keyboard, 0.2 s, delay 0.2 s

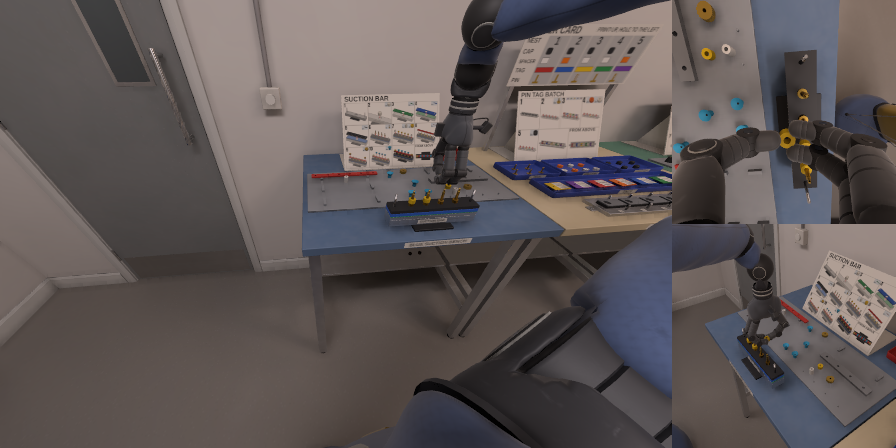R 302 310 593, 1 100 1, -3 1 -100, 7, tips 0 -15 158, 15 15 160, -15 14 160. Base. Camera 428, 0 63 78, 100 0 0

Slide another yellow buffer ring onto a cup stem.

> f4 s4 q2 x7
